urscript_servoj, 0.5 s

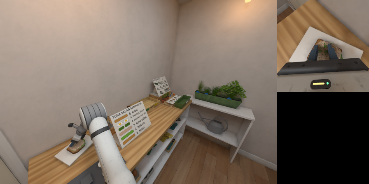R joints 7 43 90 55 40 79, 737 32 961, 37 49 -79, 79 -62 -1, 30. Torso joints 526. Base. Camera -13 81 1597, 63 -69 -35, -74 -67 0
servoj([0.1290, 0.7528, 1.5680, 0.9678, 0.7015, 1.3819])
rq_move(186)
set_torso([0.526])
set_base([0.000, 0.000, 0.0000])

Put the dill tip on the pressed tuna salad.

servoj([0.1300, 0.7342, 1.5707, 0.9535, 0.7086, 1.4028])
rq_move(160)
set_base([0.000, 0.000, 0.0001])
